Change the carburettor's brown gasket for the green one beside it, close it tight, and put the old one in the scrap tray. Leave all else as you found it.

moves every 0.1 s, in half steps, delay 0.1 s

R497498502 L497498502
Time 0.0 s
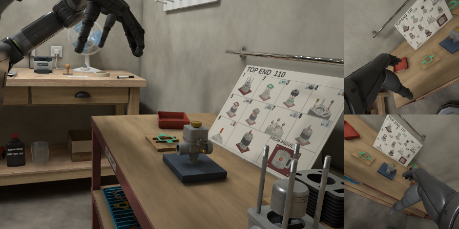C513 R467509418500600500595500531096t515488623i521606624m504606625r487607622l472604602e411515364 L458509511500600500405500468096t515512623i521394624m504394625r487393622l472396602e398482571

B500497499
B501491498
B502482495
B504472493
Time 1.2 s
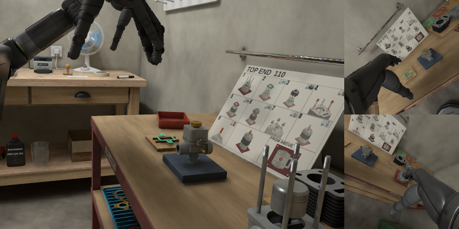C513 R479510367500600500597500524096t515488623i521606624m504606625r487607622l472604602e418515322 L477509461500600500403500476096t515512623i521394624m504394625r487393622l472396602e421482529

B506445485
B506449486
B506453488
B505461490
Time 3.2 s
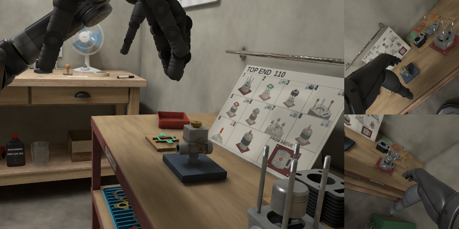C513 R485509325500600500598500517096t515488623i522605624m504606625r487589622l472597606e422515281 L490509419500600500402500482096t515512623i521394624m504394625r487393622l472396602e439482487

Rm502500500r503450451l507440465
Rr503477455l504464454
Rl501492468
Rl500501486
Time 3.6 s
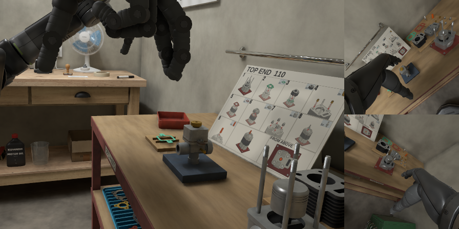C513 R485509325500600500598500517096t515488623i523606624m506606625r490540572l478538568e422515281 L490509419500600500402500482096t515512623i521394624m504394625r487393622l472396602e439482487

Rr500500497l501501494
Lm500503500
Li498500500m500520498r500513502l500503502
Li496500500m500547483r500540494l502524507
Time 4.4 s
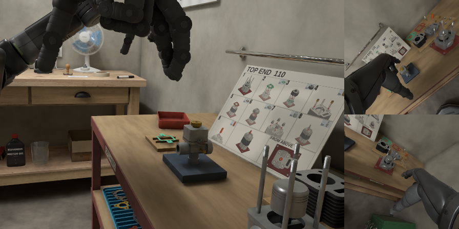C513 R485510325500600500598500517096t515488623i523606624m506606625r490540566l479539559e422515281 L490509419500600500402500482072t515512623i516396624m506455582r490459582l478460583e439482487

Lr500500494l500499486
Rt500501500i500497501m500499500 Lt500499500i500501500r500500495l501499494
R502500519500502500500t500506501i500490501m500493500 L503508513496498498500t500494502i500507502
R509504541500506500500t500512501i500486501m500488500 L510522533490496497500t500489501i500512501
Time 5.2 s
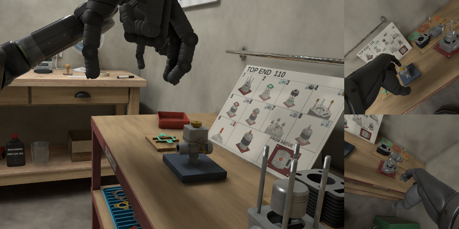C513 R490513341500600500600500510069t515505624i524586626m506590625r490540566l479539559e428510284 L495518431504599486402501478047t515496623i516413621m506456574r490460567l479461559e439490501

R525516597499516498500t500513500i500489500m500488500 L527558580474492492500t499497494
R525516597499514498500t500510500i500495500m500490500 L528558582474492492500t500498499i500502500e464568584
R526518599502514499500t500502500i500496500m500495500 L530560581471492492500t497499498i499500499e454570578
R524516600502514499500t500502500m500497500 L529564576471492492500t498499499e454572568
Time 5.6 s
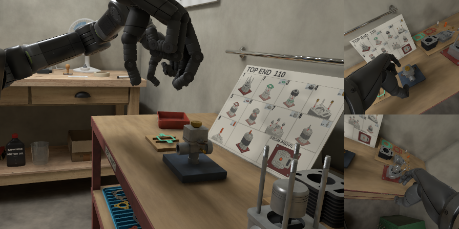C513 R496517362500600500600500499042t515518624i524575626m506575625r490540566l479539559e439499294 L502531448511594466404501472040t515491617i515416618m506456574r490460567l479461559e433505521

R526518602500514500500t500504499i500496499m500497499r500500499 L529574566475492494500t501500498e460570553
R526520599500514500500t500499500i500499500m500499500 L529584554478494494500e466570541
R525516597502514499500t500504500i500498500m500498500 L527588532482494493500t501500500e480558523
R525518597502516499500t500500501i500501500m500501500 L521596511486496495500
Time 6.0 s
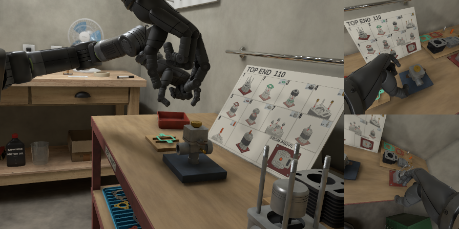C513 R502522386500600500599500486038t515520624i524573625m506573625r490540566l479539559e453489315 L509550461518584450406500467040t515490615i515416616m506456574r490460567l479461559e423523534

R526516596502516499500t500501500 L519588492492498496500
R526518596500514500500t500499500m500501500 L514580482496498498500
R526516596499514498500 L508558478
R525518597499514498500 L505536484
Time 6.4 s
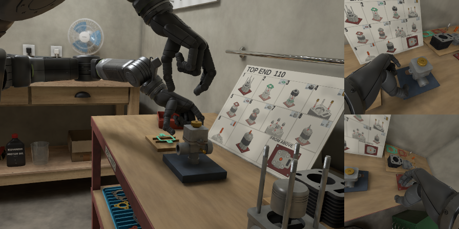C513 R508525405499600500597501477038t515521624i524573625m506574625r490540566l479539559e460486331 L513566458519582446406500466040t515491616i515416616m506456574r490460567l479461559e425531533

R525516597502514499500 L501516492
R525518597502514499500 L498508494
R524518593502514499500 L499502496
R523518588502514499500
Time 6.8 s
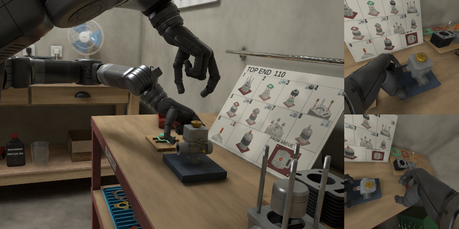C513 R513529426499600500594500466038t515520624i524573625m506574625r490540566l479539559e465487356 L513570457520582446406500466040t515491616i515416616m506456574r490460567l479461559e426534532

R519520574500510497500 L499498498
R514524555500508497500
R510532535502506499500e507534548
R507540522e513544530 Le500494500
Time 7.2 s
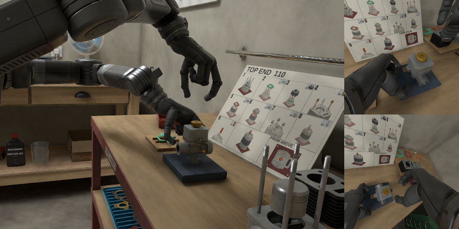C513 R517535441500600500591500459038t515520624i524573625m506574625r490540566l479539559e466491376 L513571457520582446406500466040t515491616i515416616m506456574r490460567l479461559e426534532

R504538512500502500500e514540515
R501530504e513534507
R497520500
R496508498
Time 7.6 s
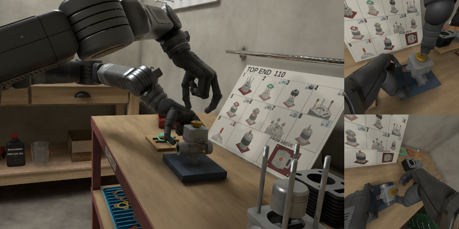C513 R518543444500600500591500458038t515520624i524573625m506574625r490540566l479539559e468499380 L513570457520582446406500466040t515491616i515416616m506456574r490460567l479461559e426534532

R498502497
R499500498
hold
hold
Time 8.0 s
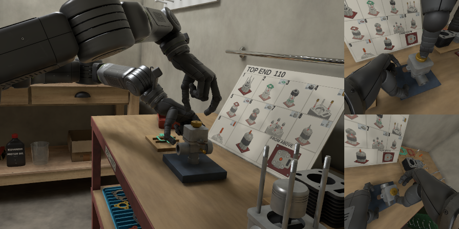C513 R518544444500600500591500458038t515520624i524573625m506574625r490540566l479539559e469500379 L513571457520582446406500466040t515491616i515416616m506456574r490460567l479461559e426533532

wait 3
R496496495 L498496497
hold
R496496495
L498496497
hold
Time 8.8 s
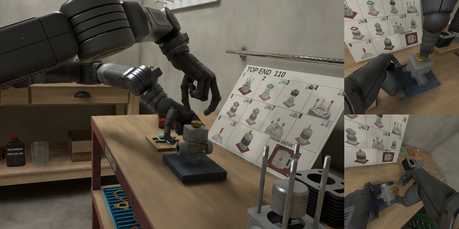C513 R518543444500600500591500458038t515520624i524573625m506574625r490540566l479539559e469500379 L513570457520582446406500466040t515491616i515416616m506456574r490460567l479461559e426533532

hold
R499506498 L499508496
R498520501502502499500 L501524492
R500528503 L501530492
R500528503e508526504 L502524496
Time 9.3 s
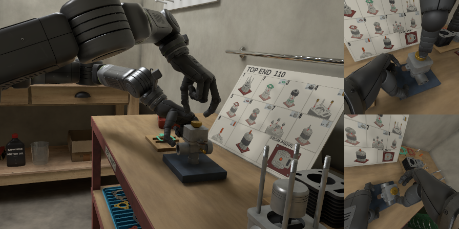C513 R518545444500600500591500457038t515520624i524573625m506574625r490540566l479539559e469501379 L513573456520582446406500466040t515491616i515416616m506456574r490460567l479461559e427535532

R498524501e510528503 L500520497
R496520498e510526503 L498516497
R498514497 L498518497
L499514498
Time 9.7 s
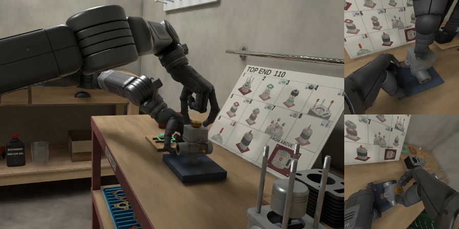C513 R518552445500600500590500457038t515520624i524573625m506574625r490540566l479539559e471506379 L514578456520582446406500466040t515491616i515416616m506456574r490460567l479461559e427538531

L496514498
hold
Lt498501500i500501501
L498512497
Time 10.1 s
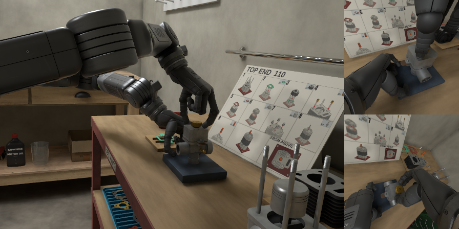C513 R518552445500600500590500457038t515520624i524573625m506574625r490540566l479539559e471506379 L514579456520582446406501466040t517490615i515415616m506456574r490460567l479461559e427538531

L498512497
Lt497501501
Rt500504500i500497500m500497500 L498512497500500503500
Rt500505500i500496500m500495500 Lt496501501i499500501
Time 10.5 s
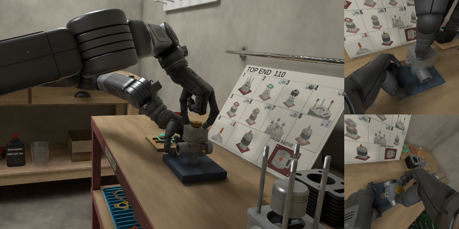C513 R518552445500600500590500457038t515520624i524573625m506574625r490540566l479539559e472507379 L514579456521582446406501466040t517491615i516416616m506456574r490460567l479461559e427538531

Rt500505500i500496500
Rt500505500i500496500m500495500
Rt500504500i500496500m500495500 Lt496501500
Rt500504500i500496500m500495500 Lt495501500
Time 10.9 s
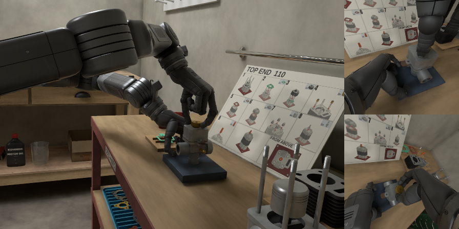C513 R518552445500600500590500457025t515527625i524567625m506566625r490540566l479539559e471506379 L514579456520581446406500466040t516491616i515416616m506456574r490460567l479461559e427538531

Rt500499500i500496500m500495500
Ri500496500m500495500 Li499499501
Rt500502499i499500500m501500500 L495514496501500502500
Rt501516496i499496499m500496498r500501499l500500499 Lt495500500i499499501
Rt502527491i499491496m500491495r500500497l500500497
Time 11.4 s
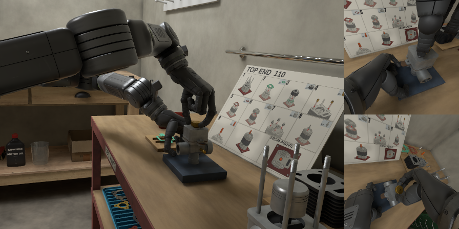C513 R518552445500600500590500457023t515526624i523564625m506563626r490540566l479539559e471506379 L514579456521581446406501465040t516491615i515416617m506456574r490460567l479461559e427538531

Rt503532488i498486495m499486493 L498514497
R500498497500494500500i498486495r500500497l501500497
R500496497500464500500m499486494r500500497 Lt495501500
R500496497500436500500r500500497l501501498 Li499499500
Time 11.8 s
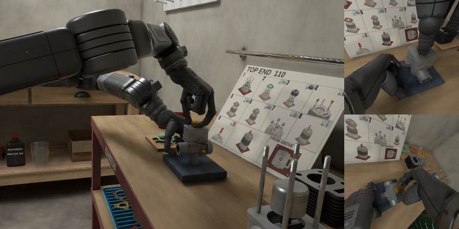C513 R518552445500600500591500459018t514530624i524564625m506563625r490540563l479539556e472507379 L514579456521581446406501465040t516491615i515416617m506456574r490460567l479461559e427538531

R502496499502422499500t505529488i498485495r500500497l500500498 Lt494501500
R500496500502420499500
R500496503500420500500t499530488m500492496r500501497l500500498
R498496504500418500500 Lt495501501
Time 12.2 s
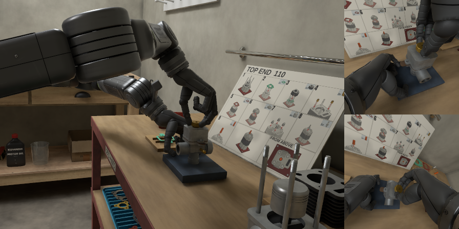C513 R518552444500600500600500508017t521530624i523565625m506558624r491540559l479540554e475507364 L514579455521581446406501465040t515490615i514415616m506456574r490460567l479461559e427538531

R496496505502418499500t492528489i498482494 Li500499501
R496496505503416500500t490527489r499501499l500501499
R496496505503418500500t488526489 Lt496501501
R498496504502426499500t494526489m501489495r499501499l500501499
